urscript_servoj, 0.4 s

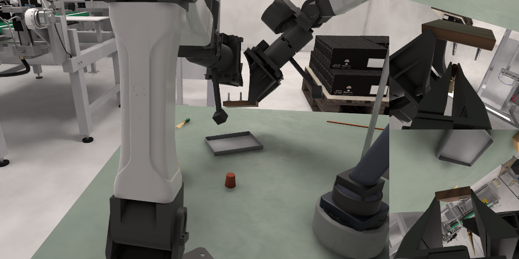R joints 19 -5 125 24 60 0, 349 -113 91, 32 64 -70, -56 73 41, 49. L joints 42 12 116 -15 67 1, 382 -86 129, 36 -86 -36, 88 44 -18, 9. Camera -195 388 349, 78 -47 -42, -52 -85 -1
servoj([0.3237, -0.0839, 2.1852, 0.4152, 1.0435, -0.0023]) # right
rq_move(89) # right
servoj([0.7383, 0.2060, 2.0324, -0.2667, 1.1614, 0.0244]) # left
rq_move(226) # left

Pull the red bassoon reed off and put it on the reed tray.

servoj([0.3271, -0.0735, 2.2111, 0.4685, 1.0482, -0.0049]) # right
rq_move(123) # right
servoj([0.7114, 0.1921, 2.0082, -0.3459, 1.1585, 0.0244]) # left
rq_move(240) # left
